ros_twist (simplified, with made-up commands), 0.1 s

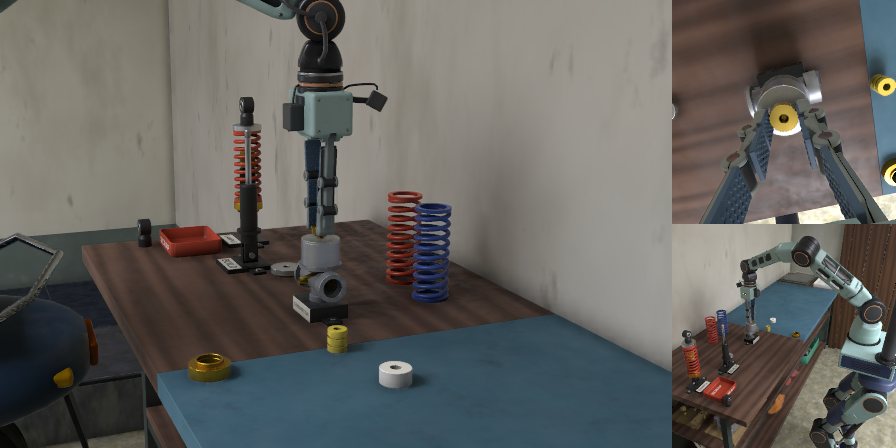R 626 -2 146, 1 1 -100, 1 -100 -1, 27. Base. Camera 173 -1177 441, 37 90 -24, 93 -37 1

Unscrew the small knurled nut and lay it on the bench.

twist: {linear: {x: -0.005, y: -0.002, z: -0.003}, angular: {x: -0.07, y: 0.04, z: 1.39}}
gripper: {position: 0.000}
cmd_vel: {linear: {x: 0.000, y: 0.000}, angular: {z: 0.00}}
